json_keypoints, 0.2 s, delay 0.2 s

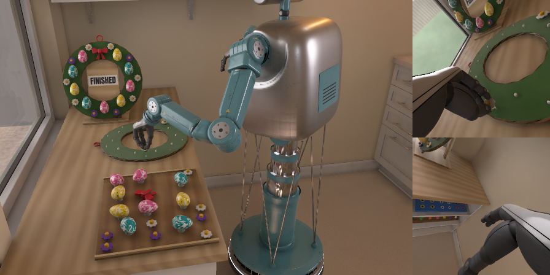R 442 -203 202, 0 0 -100, 100 0 0, 96, tips 15 -12 123, 21 106 124, 4 106 125. L 374 461 65, 0 0 -100, -99 -13 0, 6, tips 14 -34 124, 25 -57 127, 6 -52 124. Base. Camera -621 1267 719, 58 -69 -44, -77 -64 -1
{"right": {"points": [442.2, -202.6, 321.7, 384.2, -202.7, 201.7, 500.2, -202.7, 201.7], "thumb": [15.0, -12.0, 123.1], "index": [21.2, 105.6, 124.2], "middle": [4.0, 106.3, 125.3]}, "left": {"points": [374.4, 460.9, 184.7, 361.4, 458.9, 64.8, 387.0, 462.4, 64.7], "thumb": [13.7, -33.8, 124.5], "index": [24.8, -57.2, 127.1], "middle": [5.8, -52.2, 124.1]}, "base": [0.0, 0.0, 0.000]}

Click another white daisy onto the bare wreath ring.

{"left": {"points": [374.6, 460.1, 165.6, 364.8, 457.9, 45.6, 384.1, 463.3, 45.6], "thumb": [15.7, -43.2, 121.8], "index": [22.7, -48.8, 124.4], "middle": [5.7, -51.2, 123.6]}}
